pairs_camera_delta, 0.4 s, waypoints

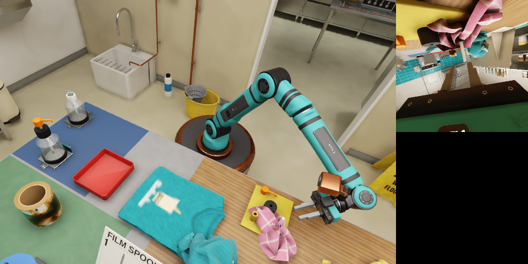R 367 293 877, -97 25 0, 19 72 -67, 26. Base. Camera 917, 9 -69 -71

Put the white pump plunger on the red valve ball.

position x=-56 y=+26 z=+1 rotation rx=-0.1 ry=-0.2 rz=-0.1 | base forward=+0 left=+0 turn_left=+0.0
